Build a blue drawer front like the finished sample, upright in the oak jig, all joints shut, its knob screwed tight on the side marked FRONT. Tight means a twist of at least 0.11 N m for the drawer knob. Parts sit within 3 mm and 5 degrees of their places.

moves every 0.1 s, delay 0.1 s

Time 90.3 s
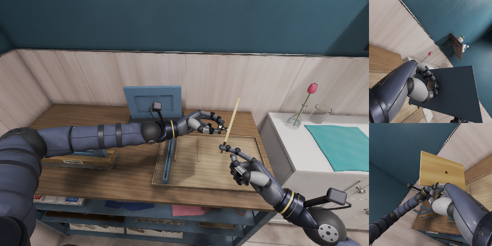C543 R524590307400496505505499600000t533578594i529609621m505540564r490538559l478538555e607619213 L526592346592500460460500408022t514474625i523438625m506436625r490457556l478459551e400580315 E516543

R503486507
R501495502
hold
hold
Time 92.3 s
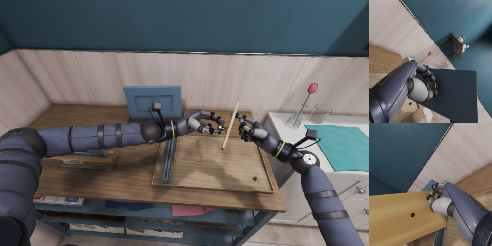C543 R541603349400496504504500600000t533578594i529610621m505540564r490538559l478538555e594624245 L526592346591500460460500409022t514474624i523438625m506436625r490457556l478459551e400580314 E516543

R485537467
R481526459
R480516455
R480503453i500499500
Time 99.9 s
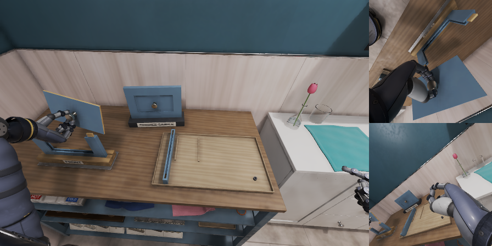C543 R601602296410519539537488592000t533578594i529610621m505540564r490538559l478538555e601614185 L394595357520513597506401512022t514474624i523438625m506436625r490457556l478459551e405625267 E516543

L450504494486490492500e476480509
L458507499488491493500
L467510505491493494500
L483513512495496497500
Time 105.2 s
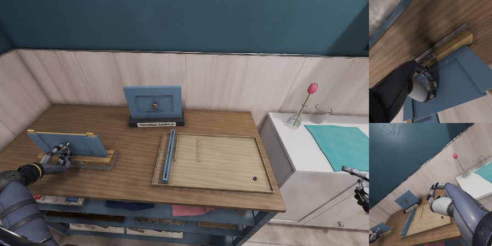C543 R601602296410519539537487592000t533578594i529610621m505540564r490538559l478538555e601614185 L372638357505497600492400498022t514474625i523438625m506436625r490457556l478459551e423634254 E516543

L500500500500500505500
L500500500500500510500
L500499499501500514500
L500499499501499516500
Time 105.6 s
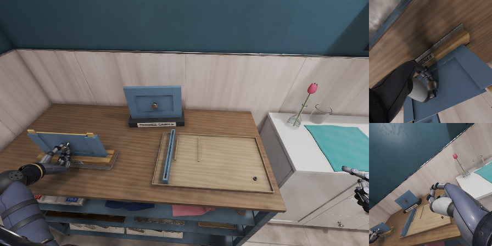C543 R601602296410519539537487592000t533578594i529610621m505540564r490538559l478538555e601614186 L372638357506498600500400498022t514474625i523438625m506436625r490457556l478459551e424634253 E516543

L500499500501499516500e505502490
L500499500502500516500
L500500500502500517500
L500500500501500517500i498515494m500507498
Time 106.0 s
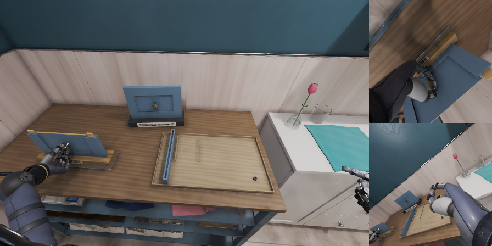C543 R601602296410519539537488592000t533578594i529610621m505540564r490538559l478538555e601614185 L371638357506497600523403496022t515474625i523438625m506436625r490457556l478459551e426635249 E516543

L500499500501500517500
L500499500501500516500
L500499499501499516500t498477493
L500500499501499517500
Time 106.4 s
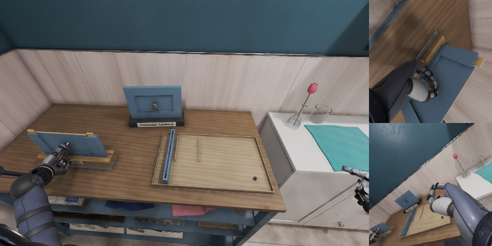C543 R601602296410519539537487592000t533578594i529610621m505540564r490538559l478538555e601614185 L371638357507497600547412494021t518474625i523438625m505437625r490457556l478459551e429636246 E516543

L500500500501500517500
L500500500501500517500t496477493
L500500500501500515500
L500500500501500512500
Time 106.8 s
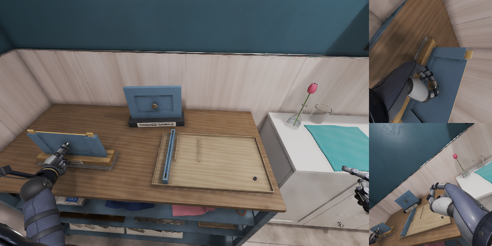C543 R601602296410519539537487592000t533578594i529610621m505540564r490538559l478538555e601614186 L371637357507498600567426494021t518474625i523438625m505437625r490457556l478459551e432636244 E516543

L500500500501500510500
L501500500501499508500t495478493i499513495m501508497
hold
hold
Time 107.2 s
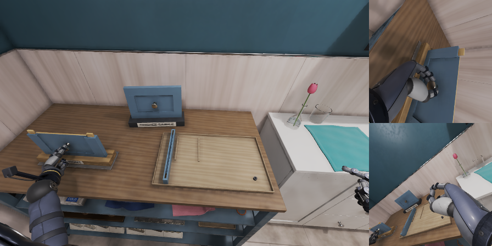C543 R601602296410519539537487592000t533578594i529610621m505540564r490538559l478538555e601614186 L371637357507497600578437493020t517473625i523440624m505436626r490457556l478459551e434636243 E516543

Lt495479493i497510496m500511496
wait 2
Rt499494508i499499501m500499504
Rt497472524i498498502m500500523r500500501
Rt491443531i496497502m500526552r500500502l500500501
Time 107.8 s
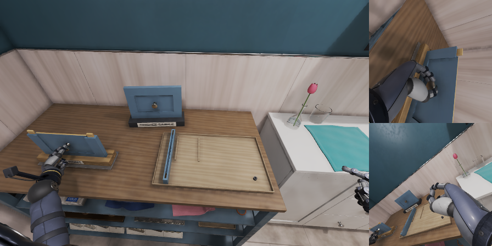C543 R601602296410519539537487592000t533578595i529610621m505540564r490538559l478538555e601614186 L371637357506497600578438493019t516472624i523441624m506435626r490457556l478459551e435636243 E516543

Rt487427522i496496502m501559555r500501505l501500502
Rt485436506m501558536l500501504 Lt495479493i499509497
Rt489460497m501542510
Rm500519499
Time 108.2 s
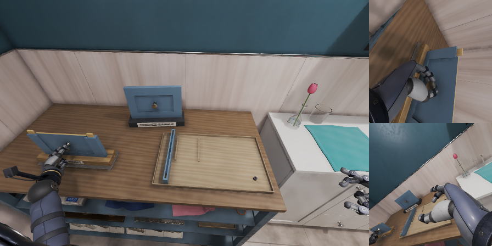C543 R601602296410519539537487592060t523516627i524607624m506576623r490538562l479537556e601614186 L371637357506497600578438493019t516472624i523441624m506435626r490457556l478459551e435636243 E516543

Rm500509499r500501501l501501501
Rr500501501l501501501
Rr500501501 Lt497490497i499504499m500506498
Rm500501500r500501501 Lt501500500i499500500m500501500
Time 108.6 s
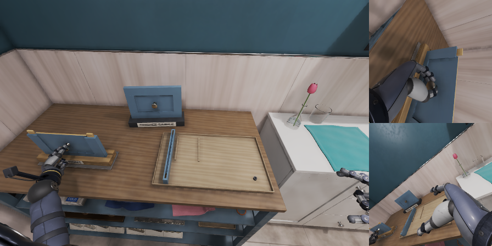C543 R601602296410519539537487592096t515488623i524606624m506606625r490540565l479539560e601614186 L371637357506497600578438493020t516473624i524441624m506435626r490457556l478459551e435636243 E516543

Lt500502500i500499500m500499500
L501502501500501500500t499503500i500497500m500497500
L501502501t499503500i500497500m500496500
Lt499507499i500490500m500492499r500501502l500501501
Lt499507499i500487500r500500504l501503503
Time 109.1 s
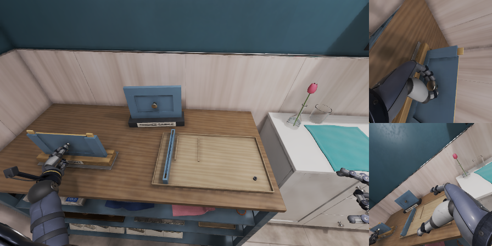C543 R601602296410519539537487592096t515488623i524606624m506606625r490540566l479539560e601614186 L371637357507497600578438492028t516477625i524437625m506431626r490457556l478459551e434636243 E516543

Lt499503500i500489501m500496500r500501505l501502505
Li500495501m500499500r500501503
Li500500501r500503504
L500500494t500502500i500498500m500497500r500502503l500500502
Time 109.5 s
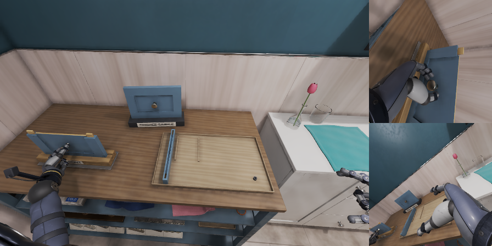C543 R601602296410519539537487592096t515488623i524606624m506606625r490540566l479539560e601614186 L371637357507497600578438492041t515481624i524425625m507426626r490458561l479461556e434636243 E516543

L499500485t500503500r500502503
L498497474r500500502l500500502
L497492466r500500502e496492466
L497483466l500500502e495491467
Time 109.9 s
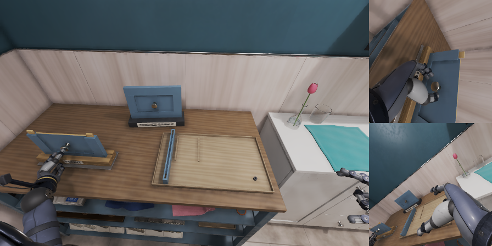C543 R601602296410519539537488592096t515488623i524606624m506606625r490540566l479539560e601614185 L371637348507497600578438493045t515483624i524423625m507423626r490460564l478461558e434635236 E516543

L498472474500500500500e495492476
L499470482
L499476488
L499485493
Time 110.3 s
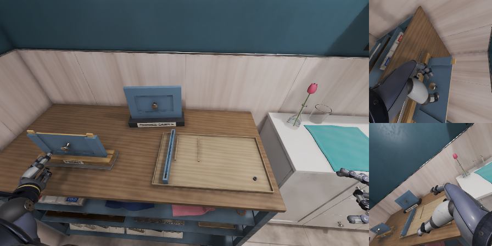C543 R601602296410519539537487592096t515488623i524606624m506606625r490540566l479539560e601614186 L370626338507498600578438493046t515484624i524423625m507423626r490460566l478461559e432632226 E516543

hold
hold
L500500500
hold
B500500503
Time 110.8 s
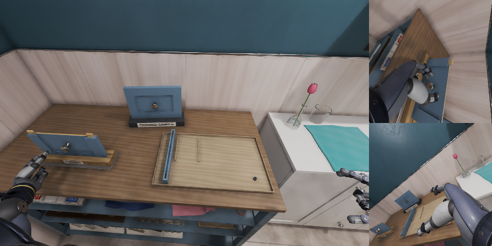C543 R601602296410519539537487592096t515488623i524606624m506606625r490540566l479539560e601614185 L370623337507497600578438493046t515484624i524423625m507423626r490460566l478461559e432632224 E516543

B500500513
L499500500 B500500529
R499500501 L498500499 B500500544
B500500555
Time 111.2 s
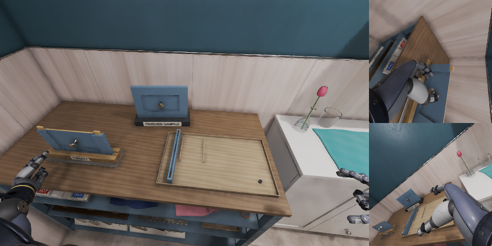C543 R601603296410519539537487592096t515488623i524606624m506606625r490540566l479539560e600614184 L370623337507497600578438493046t515484624i524423625m507423626r490460566l478461559e431632226 E516543

R499500501 B500500563
R499500501 B500500570
L499500499 B500500573
B500500572
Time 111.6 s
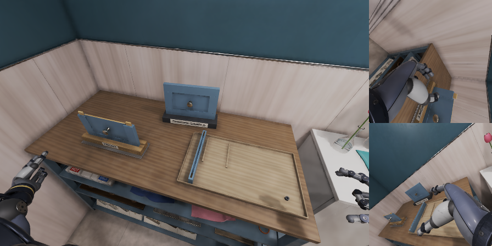C543 R601603297410519539537488592096t515488623i524606624m506606625r490540566l479539560e601614186 L370623336507497600578438493046t515484624i524423625m507423626r490460566l478461559e431632224 E516543

B500500567
B500500561
L501500500 B500500551
B500500539
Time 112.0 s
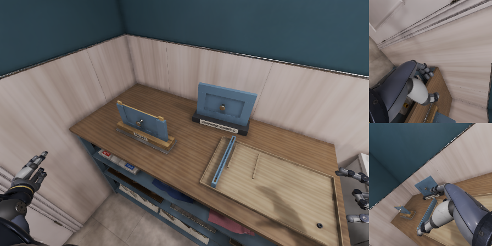C543 R601603297410519539537487592096t515488623i524606624m506606625r490540566l479539560e600614184 L370623336507497600578438493046t515484624i524423625m507423626r490460566l478461559e431631225 E516543

R501500499 L501499501 B500500524
L501499501 B500500510
R501500498 L502500502
R501500499 L501500501
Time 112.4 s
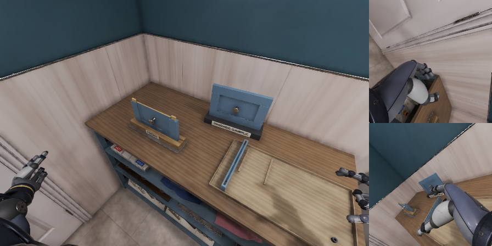C543 R601603296410519539537487592096t515488623i524606624m506606625r490540566l479539560e601614186 L370623336507497600578438493046t515484624i524423625m507423626r490460566l478461559e431632224 E516543

hold
hold
hold
R496502505501497497500t500508501i500489501m500491500 L505499501501504501500
R492505511502495493500t500511501i500485501m500488500 L510497502502509502500
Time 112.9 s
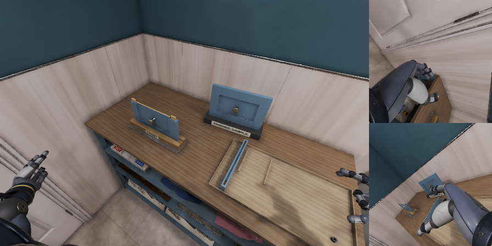C543 R601603296410519539537487592096t515488623i524606624m506606625r490540566l479539560e601614186 L370623337507497600578438493046t515484624i524423625m507423626r490460566l478461559e432632224 E516543

R489507517502492489500t500511501i500486500m500488500 L515496503503514503500
R486508521503490486500t500512500i500489500m500488500 L518494504503517504500
R485508523503490485500t500512500i500487500m500488500 L519494504503518504500
R484509522503490486500t500512500i500487500m500488500 L519494504504518504500
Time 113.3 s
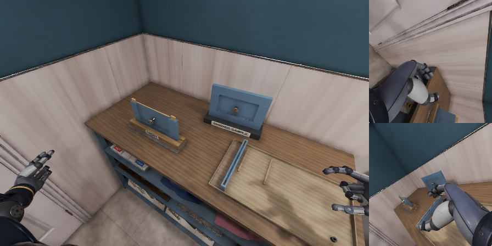C543 R596606303410531530524479595075t515501624i524589625m506592625r490540566l479539560e606614194 L377621338526494596578443476046t515484624i524423625m507423626r490460566l478461559e421625216 E516543

R485509520503490486500t500512500i500488500m500488500 L519494504504517504500
R487508519503491487500t500511500i500495500m500489500 L517495503503515504500
R487507518503492488500i500497500m500495500 L516496503503514504500e462466498
R487507518503492488500t500502500i500499500m500496500 L516496503503514504500e489493504
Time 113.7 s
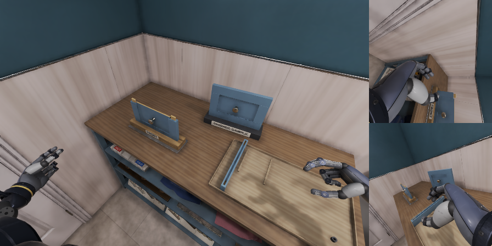C543 R590610311414549518504472596045t515516624i524574625m506577625r490540566l479539560e612613205 L386618339549492587573449454046t515484624i524423625m507423626r490460566l478461559e400608209 E516543

R487508519502492488500t500499500m500499500 L517494503504514505500e510516508
R486509520502491487500t501505499i500496499m500496499r500500499l500500499 L520492502506515506500e517524511
R485509521503490486500t500502500i500499500m500499500r500500501l500499500 L521492502506517506500
R483509522504490486500t501507499i500497500m500497499r500500499l500500499 L521492502507517507500
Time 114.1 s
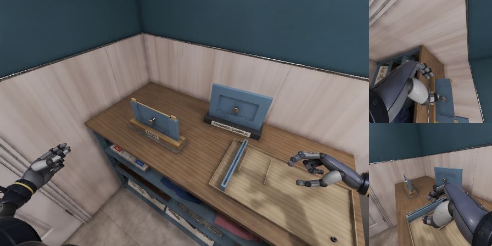C543 R585614318422561510489469594040t515518624i524574625m506574625r490540566l479539560e615612217 L393617340565491576566456439046t515484624i524423625m507423626r490460566l478461559e400611212 E516543

R482509523504490485500t500499501i500502501m500501501r500500501l500500501 L522492502507516508500
R482509522503489485500t500499500 L522492501507516508500
R483509522503489485500i500502500 L523491501507516508500
R483510522504490485500 L524492501508516508500
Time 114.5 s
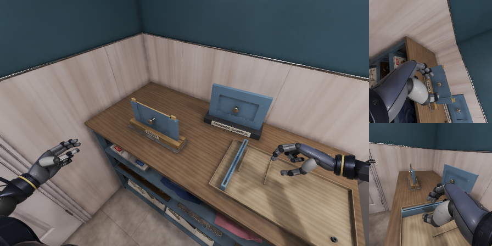C543 R577619329438578501464470588036t515522624i524573626m506572625r490540566l478539560e615611232 L404613340584493554550471418046t515484624i524423625m507423626r490460566l478461559e402616218 E516543

R483510522504490485500l501500500 L525492501508516508500
R482509521504489485500 L526492501508515508500
R482509521503489486500 L527491501508515508500
R482510522503490486500 L529491501508515507500
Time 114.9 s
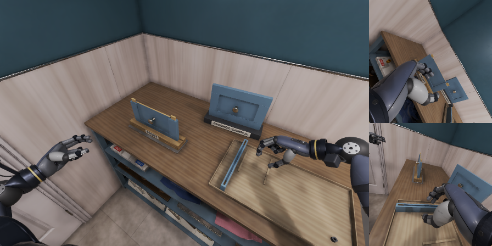C543 R570624338457590497444476579037t515521624i524573625m506573626r490540566l479539560e612609246 L416609340595499532532487406046t515484624i524423625m507423626r490460566l478461559e401619225 E516543

R483510522504490485500 L531491501508515507500
R483510521504489485500 L533492502507516508500
R482511521504489485500 L534491502507516508500
R482512521504490486500 L534492502507515507500e490497523
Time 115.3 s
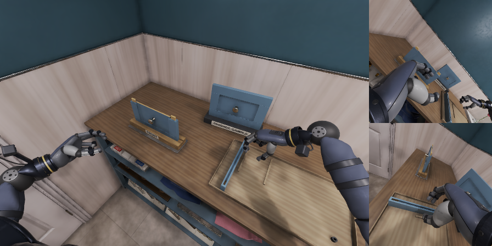C543 R563629347478598497427486567037t515521624i524573625m506573626r490540566l479539560e607606260 L430606339599508510510501400046t515484624i524423625m507423626r490460566l478461559e398620234 E516543

R483514520503490487500 L533492502507514507500
R487524514502493490500 L527493502506512505500
R492534508502496493500 L520495501504508504500
R498534503 L511498500502504502500
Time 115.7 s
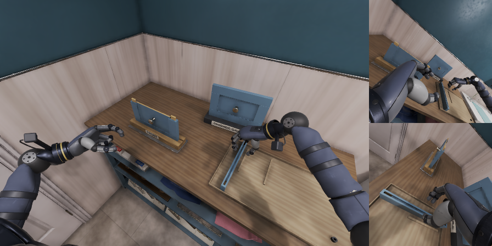C543 R557635355496600499417497556037t515521624i524573625m506573626r490540566l479539560e600604270 L442603340598517492490510401046t515484624i524423625m507423626r490460566l478461559e395619244 E516543

R500526500
R500515499
hold
hold
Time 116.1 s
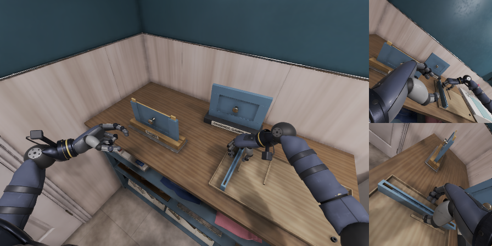C543 R556648356500600500416500555037t515521624i524573625m506573626r490540566l479539560e597607270 L446602340597519487484512402046t515484624i524423625m507423626r490460566l478461559e394619246 E516543

hold
R500508500
R500516500500499500500
R500519500
